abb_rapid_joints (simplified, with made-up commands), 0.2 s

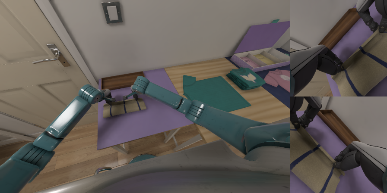R joints 45 12 -54 90 15 -82 48, 516 -42 29, -12 0 -99, 99 10 -11, 0, tips 15 38 125, 22 48 125, 7 48 126. L joints 40 24 -46 97 20 -79 40, 518 128 29, -11 0 -99, -99 11 11, 0, tips 15 -39 124, 21 -50 126, 2 -46 125. Torso joints 304. Base. Camera 140 -17 569, 56 -13 -82, -23 -97 0
T_ROB_R: MoveAbsJ [44.7,12.4,-54.2,90.2,15.2,-81.7,48.0], v10, fine, tool0;
T_ROB_R: g_MoveTo 0.0;
T_ROB_R: Set_thumb [15.4,38.0,125.1];
T_ROB_R: Set_index [22.4,48.3,125.1];
T_ROB_R: Set_middle [6.9,47.9,125.8];
T_ROB_L: MoveAbsJ [39.5,23.5,-46.1,97.5,20.1,-78.9,40.2], v10, fine, tool0;
T_ROB_L: g_MoveTo 0.0;
T_ROB_L: Set_thumb [15.3,-38.8,124.2];
T_ROB_L: Set_index [21.4,-50.0,125.6];
T_ROB_L: Set_middle [2.5,-46.3,124.9];
Set_torso [304.2];
Set_base [0.0,0.0,0.0];

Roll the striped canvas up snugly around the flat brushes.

T_ROB_R: MoveAbsJ [44.1,12.3,-55.0,89.1,12.6,-79.0,48.6], v50, fine, tool0;
T_ROB_R: Set_thumb [17.4,60.0,115.1];
T_ROB_R: Set_index [19.4,37.3,120.1];
T_ROB_R: Set_middle [4.9,42.9,121.8];
T_ROB_L: MoveAbsJ [38.4,23.7,-46.5,96.7,17.5,-75.3,40.7], v50, fine, tool0;
T_ROB_L: Set_thumb [17.2,-58.8,116.2];
T_ROB_L: Set_index [19.4,-37.0,119.6];
T_ROB_L: Set_middle [4.4,-43.3,121.9];
Set_base [0.0,-0.1,0.0];
